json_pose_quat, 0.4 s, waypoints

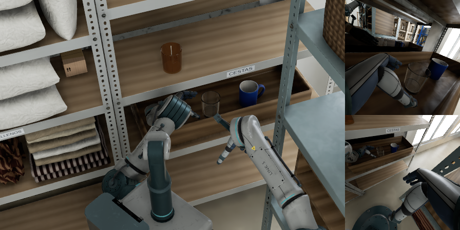R 337 -19 902, -28 32 -91, 96 6 -27, 93, tips 15 -10 122, 21 103 119, 4 105 123, -13 105 119, -28 102 98. L 634 392 618, 66 -48 -58, -67 -72 -16, 93, tips 15 11 122, 21 -104 119, 3 -104 123, -13 -106 119, -28 -101 99. Camera -529 -665 2187, 48 50 -72, 68 -73 -5
{"right": {"position": [0.337, -0.019, 0.902], "rotation": [0.215, -0.684, -0.697, -0.017], "gripper": 0.093, "thumb": [0.015, -0.010, 0.122], "index": [0.021, 0.103, 0.119], "middle": [0.004, 0.105, 0.123], "ring": [-0.013, 0.105, 0.119], "little": [-0.028, 0.102, 0.098]}, "left": {"position": [0.634, 0.392, 0.618], "rotation": [0.100, 0.813, -0.358, 0.449], "gripper": 0.093, "thumb": [0.015, 0.011, 0.122], "index": [0.021, -0.104, 0.119], "middle": [0.003, -0.104, 0.123], "ring": [-0.013, -0.106, 0.119], "little": [-0.028, -0.101, 0.099]}}

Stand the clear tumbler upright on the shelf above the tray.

{"left": {"position": [0.680, 0.386, 0.587], "rotation": [0.095, 0.783, -0.432, 0.436], "middle": [0.004, -0.105, 0.123], "little": [-0.028, -0.102, 0.099]}}
